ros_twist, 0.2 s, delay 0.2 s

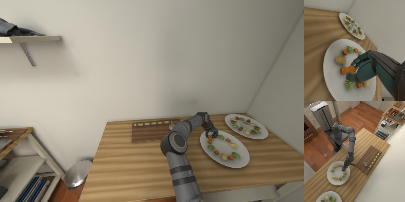R 514 -306 73, 0 0 -100, -5 -100 0, 23, tips 13 21 104, 18 57 105, 3 57 105. Base. Camera 30 150 689, 85 -8 -52, -9 -100 0

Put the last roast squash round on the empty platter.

twist: {linear: {x: -0.131, y: -0.246, z: -0.027}, angular: {x: -0.01, y: 0.00, z: -0.35}}
gripper: {position: 0.020}
thumb: {thumb_x: 0.000, thumb_y: 0.000, thumb_z: 0.000}
index: {index_x: 0.000, index_y: 0.000, index_z: 0.000}
middle: {middle_x: 0.000, middle_y: 0.000, middle_z: 0.000}
cmd_vel: {linear: {x: 0.000, y: 0.000}, angular: {z: 0.00}}
